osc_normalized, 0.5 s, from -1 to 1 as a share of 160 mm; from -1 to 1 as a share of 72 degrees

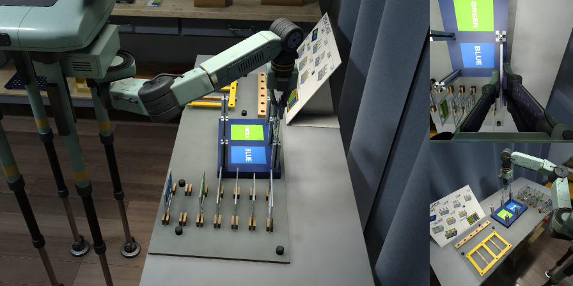R 733 -88 1034, 1 4 -100, 100 7 1, 2. Base. Camera 636 -1171 1767, -6 78 -62, 100 8 0

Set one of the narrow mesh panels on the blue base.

[-0.003, 0.024, -0.380, -0.026, -0.003, -0.006, 1.00, 0.000, 0.000, 0.000]
